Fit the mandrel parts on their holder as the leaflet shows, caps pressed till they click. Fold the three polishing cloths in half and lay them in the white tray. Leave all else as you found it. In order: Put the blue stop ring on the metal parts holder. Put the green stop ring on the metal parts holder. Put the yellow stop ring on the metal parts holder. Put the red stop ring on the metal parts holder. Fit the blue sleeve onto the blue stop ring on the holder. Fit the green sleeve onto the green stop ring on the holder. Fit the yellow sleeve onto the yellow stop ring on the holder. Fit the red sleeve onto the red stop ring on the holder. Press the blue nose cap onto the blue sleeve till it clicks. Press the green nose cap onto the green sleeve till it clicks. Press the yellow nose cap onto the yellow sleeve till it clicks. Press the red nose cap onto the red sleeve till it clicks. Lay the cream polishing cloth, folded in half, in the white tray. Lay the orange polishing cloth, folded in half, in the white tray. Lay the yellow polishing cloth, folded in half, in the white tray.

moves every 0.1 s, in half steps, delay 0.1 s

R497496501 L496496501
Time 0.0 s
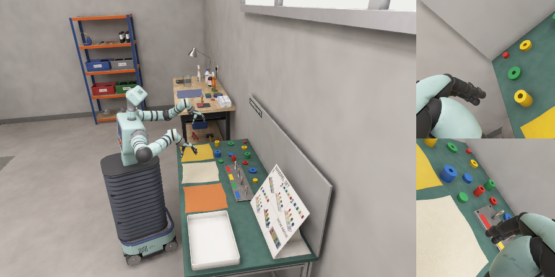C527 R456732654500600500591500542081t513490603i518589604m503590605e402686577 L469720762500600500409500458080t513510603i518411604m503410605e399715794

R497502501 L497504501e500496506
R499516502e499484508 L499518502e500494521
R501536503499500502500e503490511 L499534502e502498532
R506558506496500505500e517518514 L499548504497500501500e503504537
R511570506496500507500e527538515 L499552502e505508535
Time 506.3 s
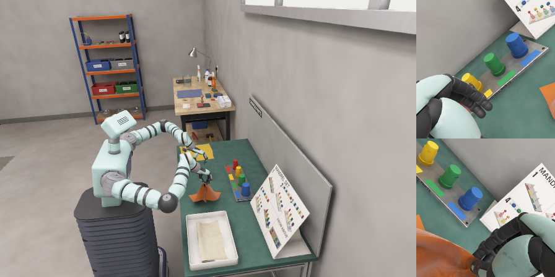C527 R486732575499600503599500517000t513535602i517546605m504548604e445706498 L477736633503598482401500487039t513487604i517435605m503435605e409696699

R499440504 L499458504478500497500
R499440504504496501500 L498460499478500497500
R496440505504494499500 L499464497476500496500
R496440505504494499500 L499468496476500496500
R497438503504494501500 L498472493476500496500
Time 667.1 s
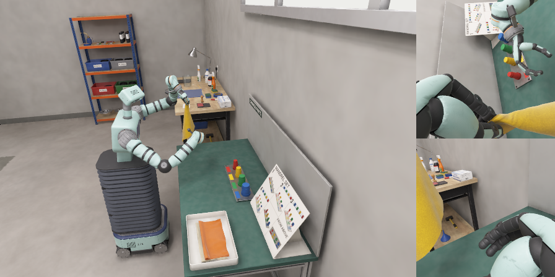C527 R465727701445562556571499570040t513513604i518565605m503566605e418736625 L451671740529592524436500577000t513468605i518458605m503458607e412683796

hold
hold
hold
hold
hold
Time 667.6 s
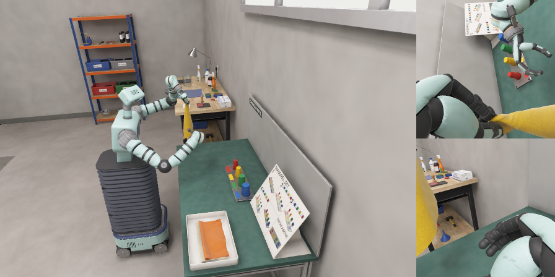C527 R465727701445562556571499570040t513513604i518565605m503566605e418736625 L451671740529592524436500577000t513468605i518458605m503458607e412683796

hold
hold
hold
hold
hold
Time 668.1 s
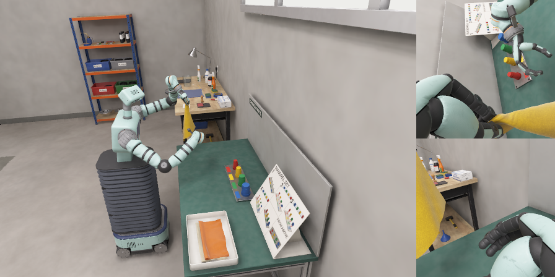C527 R465727701445562556571499570040t513513604i518565605m503566605e418736625 L451671740529592524436500577000t513468605i518458605m503458607e412683796

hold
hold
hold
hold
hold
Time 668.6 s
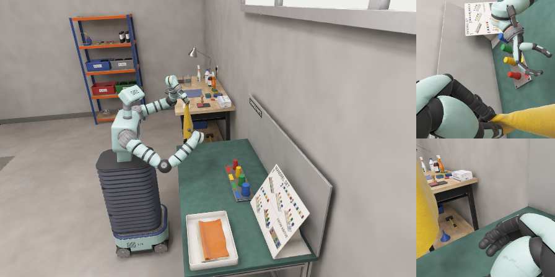C527 R465727701445562556571499570040t513513604i518565605m503566605e418736625 L451671740529592524436500577000t513468605i518458605m503458607e412683796

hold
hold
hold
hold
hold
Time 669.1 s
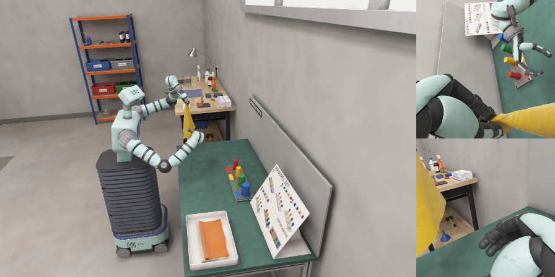C527 R465727701445562556571499570040t513513604i518565605m503566605e418736625 L451671740529592524436500577000t513468605i518458605m503458607e412683796

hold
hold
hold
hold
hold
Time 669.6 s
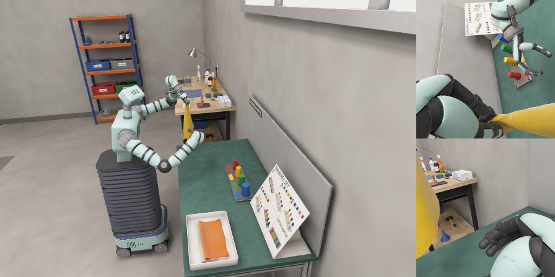C527 R465727701445562556571499570040t513513604i518565605m503566605e418736625 L451671740529592524436500577000t513468605i518458605m503458607e412683796

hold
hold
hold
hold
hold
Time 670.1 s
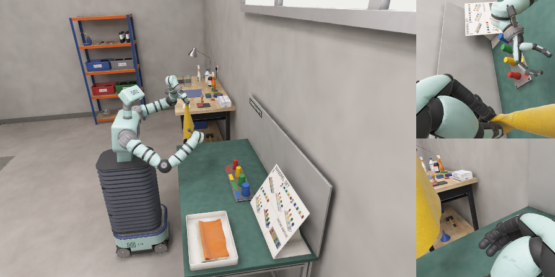C527 R465727701445562556571499570040t513513604i518565605m503566605e418736625 L451671740529592524436500577000t513468605i518458605m503458607e412683796

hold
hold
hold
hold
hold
